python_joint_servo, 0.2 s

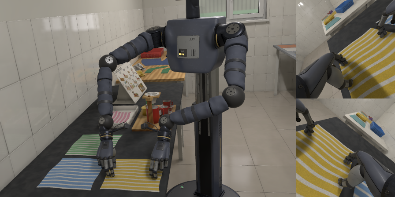R joints 75 21 -138 59 40 0 77, 615 -155 16, -4 8 -100, 88 48 1, 56, tips 15 12 125, 23 83 126, 6 83 125, -10 40 65, -21 39 59. L joints 46 16 -90 77 9 -68 102, 536 31 16, 4 -9 -100, -96 -29 -2, 53, tips 15 -14 125, 24 -82 126, 6 -82 126, -10 -40 65, -21 -39 59. Torso joints 844. Base. Camera 1423 658 706, -77 -55 -31, -56 83 -8
right.servo_j([1.311, 0.370, -2.405, 1.035, 0.692, 0.004, 1.342])
right.gripper.move(0.056)
right.move_thumb(0.015, 0.012, 0.125)
right.move_index(0.023, 0.083, 0.126)
right.move_middle(0.006, 0.083, 0.125)
right.move_ring(-0.010, 0.040, 0.065)
right.move_little(-0.021, 0.039, 0.059)
left.servo_j([0.806, 0.273, -1.566, 1.347, 0.158, -1.188, 1.783])
left.gripper.move(0.053)
left.move_thumb(0.015, -0.014, 0.125)
left.move_index(0.024, -0.082, 0.126)
left.move_middle(0.006, -0.082, 0.126)
left.move_ring(-0.010, -0.040, 0.065)
left.move_little(-0.021, -0.039, 0.059)
torso.move(0.844)
base.move(0.000, 0.000, 0.000)

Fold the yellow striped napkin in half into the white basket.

right.servo_j([1.311, 0.370, -2.406, 1.036, 0.692, 0.003, 1.342])
right.gripper.move(0.041)
right.move_thumb(0.016, 0.024, 0.123)
right.move_index(0.023, 0.076, 0.125)
right.move_middle(0.006, 0.075, 0.124)
right.move_ring(-0.010, 0.040, 0.063)
right.move_little(-0.021, 0.039, 0.057)
left.gripper.move(0.040)
left.move_thumb(0.016, -0.023, 0.124)
left.move_index(0.024, -0.077, 0.125)
left.move_middle(0.006, -0.077, 0.124)
left.move_ring(-0.010, -0.040, 0.063)
left.move_little(-0.020, -0.039, 0.056)
